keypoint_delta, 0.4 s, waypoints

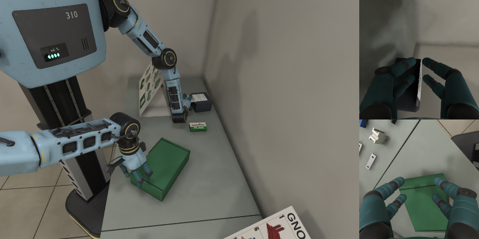R -103 574 345, 10 99 -9, -75 14 65, 50, tips 19 -33 131, 19 33 131, -19 33 131, -19 -33 131. L 104 650 950, 25 11 96, 2 -99 10, 11, tips 18 13 131, 19 -13 131, -19 -15 131, -19 15 131. Base. Camera 1524, 5 66 75, 100 -8 0

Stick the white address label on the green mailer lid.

R500500500503499497496501503t500499500i500500500m500500500r500500500 L500500500500511498500490500t500492500i500508500m500506500r500494500 B500500500
